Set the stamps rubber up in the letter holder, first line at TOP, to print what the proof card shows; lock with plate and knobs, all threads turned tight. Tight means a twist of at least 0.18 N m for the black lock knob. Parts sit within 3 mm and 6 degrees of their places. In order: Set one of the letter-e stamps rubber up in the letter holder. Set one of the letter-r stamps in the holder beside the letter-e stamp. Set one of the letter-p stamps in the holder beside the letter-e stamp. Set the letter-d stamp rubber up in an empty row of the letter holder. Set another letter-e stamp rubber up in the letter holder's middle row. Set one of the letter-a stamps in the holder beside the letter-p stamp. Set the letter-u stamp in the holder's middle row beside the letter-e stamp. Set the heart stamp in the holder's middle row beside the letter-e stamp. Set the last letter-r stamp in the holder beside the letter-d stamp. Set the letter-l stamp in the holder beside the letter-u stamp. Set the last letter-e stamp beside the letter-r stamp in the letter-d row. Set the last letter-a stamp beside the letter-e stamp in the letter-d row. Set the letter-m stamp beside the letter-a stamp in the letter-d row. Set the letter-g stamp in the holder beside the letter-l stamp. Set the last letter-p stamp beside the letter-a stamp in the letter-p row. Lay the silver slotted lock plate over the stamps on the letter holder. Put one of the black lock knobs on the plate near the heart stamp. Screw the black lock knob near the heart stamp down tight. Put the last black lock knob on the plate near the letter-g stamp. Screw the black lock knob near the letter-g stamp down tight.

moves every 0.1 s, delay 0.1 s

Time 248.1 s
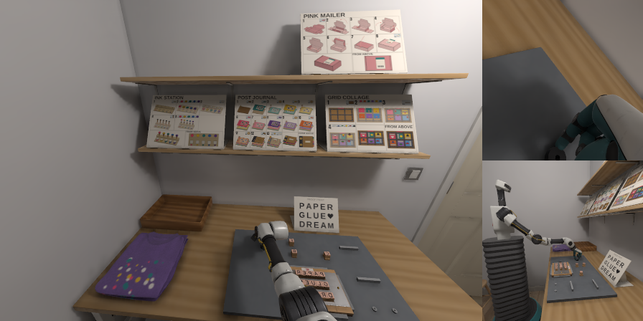C522 R527682409500600500468500595009t515529624i516563626m507544568r491540560l479539554e537621308

R504470496500497500500m500500497r499501498
R511466490500492500500
R526475480499483500500m500501498l500501499
R539487470499474501500r500502499
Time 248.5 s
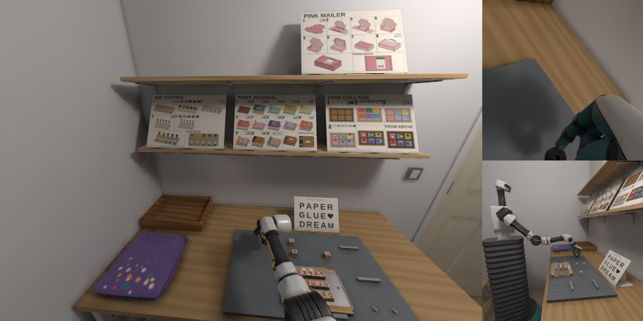C522 R531670407500600500460500592009t515529624i516563626m507544565r490541558l479540553e545624305

R547495464500467501500
R550497461500464501500
R552498460499464501500
R552498460499464501500
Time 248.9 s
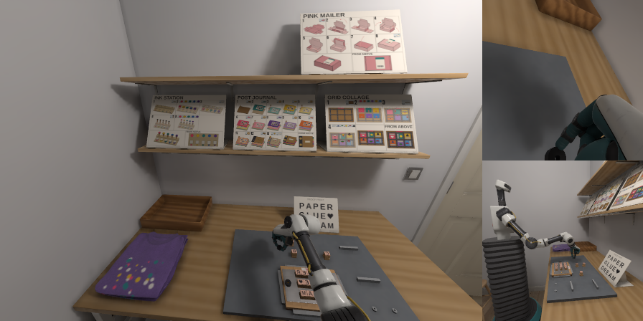C522 R551669392500600500422500563010t515529624i516563626m507545564r490543557l478541552e569624299

R552498460499463501500
R552497460500463500500
R552497460500464500500
R552498459499464501500
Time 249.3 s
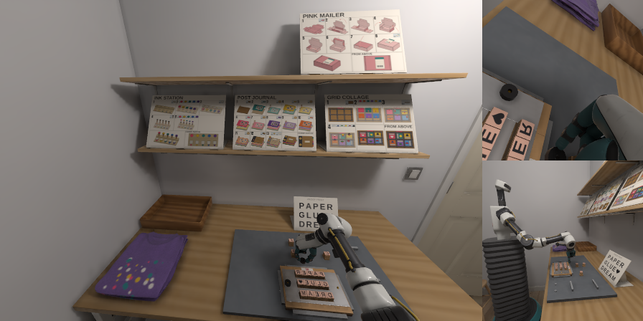C522 R570669378500600500402500520010t515529624i516563626m507545564r490543557l478541552e582618297

R547497463499467501500
R540497468499472500500
R527499477499481500500
R513501488499490500500
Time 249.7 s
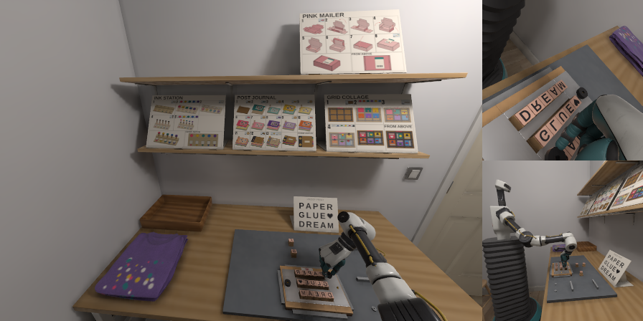C522 R592669362500600500405500469010t515529624i516563626m507545564r490543557l478541552e588611299

R504504494
R500506497
R499503498
hold
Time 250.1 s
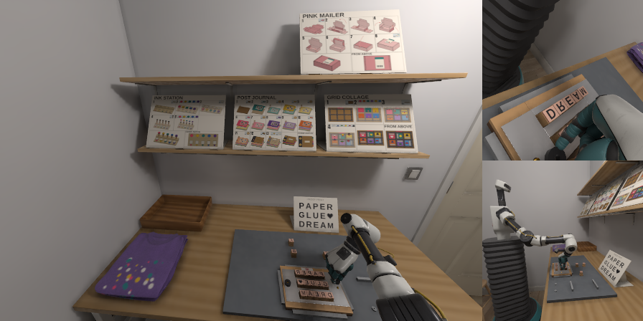C522 R594671360500600499407499464010t515529624i516563626m507545564r490543557l478541552e587611300

hold
hold
R500500497t502507498i500494498
R501501496
R501502495
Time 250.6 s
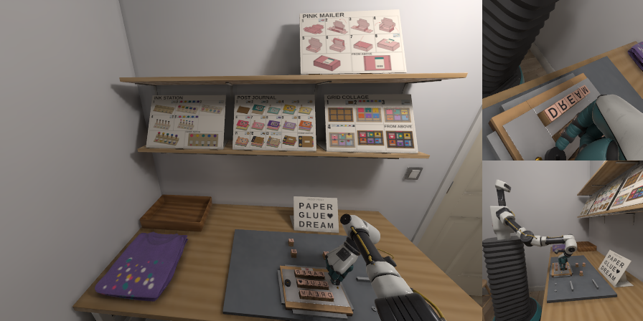C522 R595672360500600499407499464010t516529624i515563625m507545564r490543557l478541552e587611300

R502502495
R502502495
R502502495
R501502495
